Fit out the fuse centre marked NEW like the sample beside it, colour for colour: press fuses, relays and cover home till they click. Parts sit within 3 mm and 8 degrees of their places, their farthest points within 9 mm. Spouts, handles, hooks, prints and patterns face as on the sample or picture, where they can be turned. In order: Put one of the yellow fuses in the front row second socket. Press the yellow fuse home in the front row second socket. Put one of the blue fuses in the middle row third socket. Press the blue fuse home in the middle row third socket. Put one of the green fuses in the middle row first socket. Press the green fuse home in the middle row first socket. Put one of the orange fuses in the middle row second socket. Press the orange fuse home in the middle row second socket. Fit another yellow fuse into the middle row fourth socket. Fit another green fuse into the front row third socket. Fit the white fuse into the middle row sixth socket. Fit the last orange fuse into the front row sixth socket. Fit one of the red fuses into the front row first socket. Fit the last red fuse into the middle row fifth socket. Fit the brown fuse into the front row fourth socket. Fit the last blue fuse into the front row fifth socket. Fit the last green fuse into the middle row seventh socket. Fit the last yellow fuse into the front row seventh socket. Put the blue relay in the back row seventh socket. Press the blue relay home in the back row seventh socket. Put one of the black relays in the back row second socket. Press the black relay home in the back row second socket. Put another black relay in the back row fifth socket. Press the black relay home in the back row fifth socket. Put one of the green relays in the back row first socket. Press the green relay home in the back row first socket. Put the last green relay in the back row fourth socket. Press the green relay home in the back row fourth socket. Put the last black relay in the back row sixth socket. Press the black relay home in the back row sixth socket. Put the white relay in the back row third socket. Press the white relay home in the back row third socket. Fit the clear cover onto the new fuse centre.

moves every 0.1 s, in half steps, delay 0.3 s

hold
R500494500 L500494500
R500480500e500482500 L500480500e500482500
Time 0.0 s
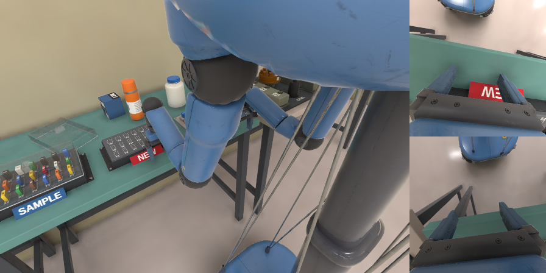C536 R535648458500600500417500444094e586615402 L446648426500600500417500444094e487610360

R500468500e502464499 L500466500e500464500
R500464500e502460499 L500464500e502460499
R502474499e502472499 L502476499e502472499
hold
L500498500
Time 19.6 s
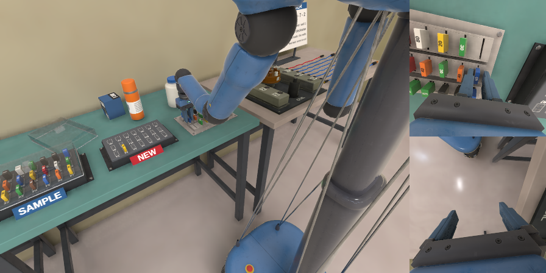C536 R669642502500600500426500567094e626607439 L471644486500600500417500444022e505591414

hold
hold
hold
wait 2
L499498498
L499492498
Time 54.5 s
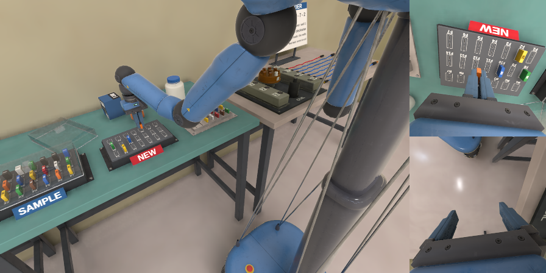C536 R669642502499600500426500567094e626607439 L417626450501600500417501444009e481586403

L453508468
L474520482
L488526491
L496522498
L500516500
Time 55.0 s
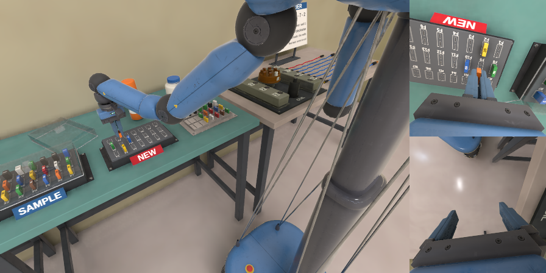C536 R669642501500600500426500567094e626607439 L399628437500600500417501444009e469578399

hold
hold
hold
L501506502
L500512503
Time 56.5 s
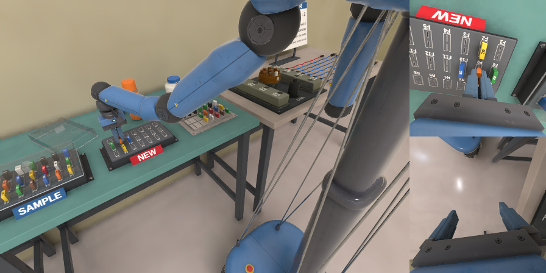C536 R670643501499600500426499567094e626607439 L398635437499600501417499444009e468577399

L502486499
L504488499
hold
hold
hold
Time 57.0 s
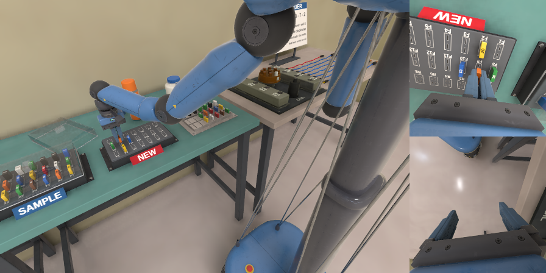C536 R669642502500600500426500567094e626607439 L398634437500600500417500444009e469578399

hold
hold
L498500501
hold
hold
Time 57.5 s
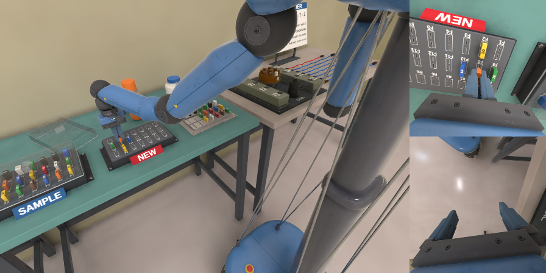C536 R669642502500600500426500567094e626607439 L399633437500600500417500444009e469578398

hold
L499500498
hold
hold
hold
hold
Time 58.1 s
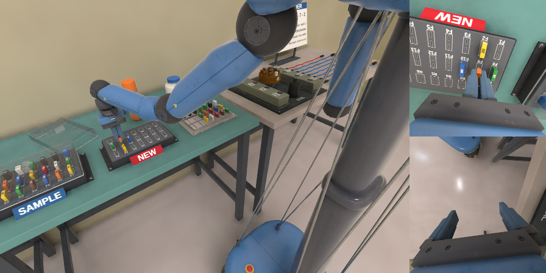C536 R669642502500600500426500567094e626607439 L399633437500600500417500444009e469578399

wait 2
L500502500
L499504498
L499504498
L502506499
L502510499
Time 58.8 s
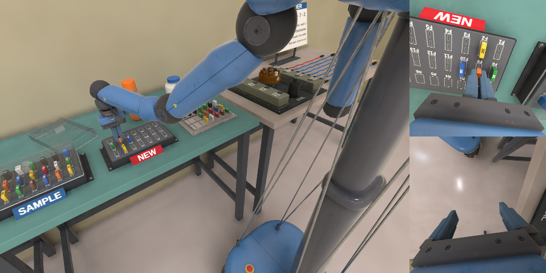C536 R669642502500600500426500567094e626607439 L398634437500600500417500444009e469578399

L500512500
L500506500
hold
L498504501
hold
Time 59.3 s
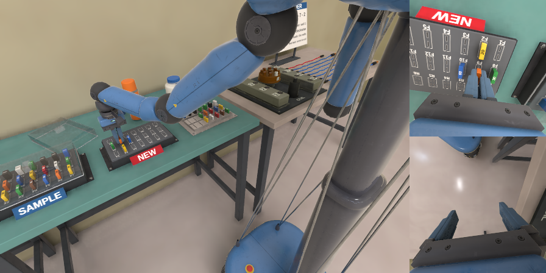C536 R669642501499600500426500567094e626607439 L398635437500600500417500444009e469578399

hold
L498506501
L498512501
L498516501
L498516501
L498514501
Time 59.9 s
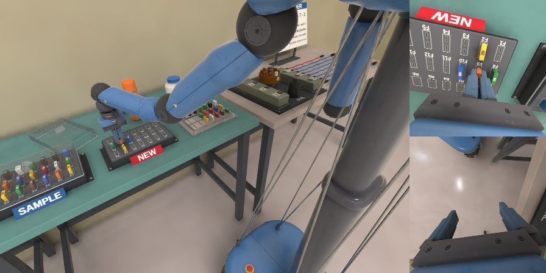C536 R669642501499600500426500567094e626607439 L399636437500600500417500444009e469578399

hold
hold
L498508501
L498502501499500498511
hold
hold
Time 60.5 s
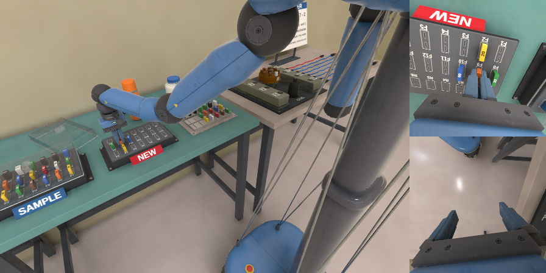C536 R669643501499600500426500567094e626607439 L399637437500600500417500444009e469578399

hold
L500496500
L500486500
L502476499
L502474499
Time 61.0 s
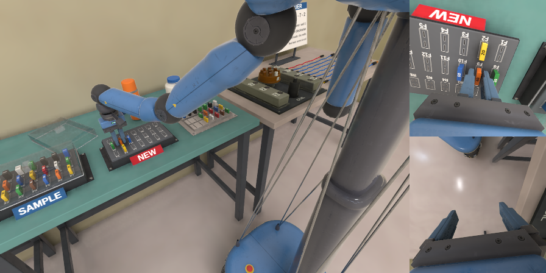C536 R669642502500600500426500567094e626607439 L398638437501600500417500444020e468578399

L500476500
L500482500
L500492500
hold
L500498500500500500481
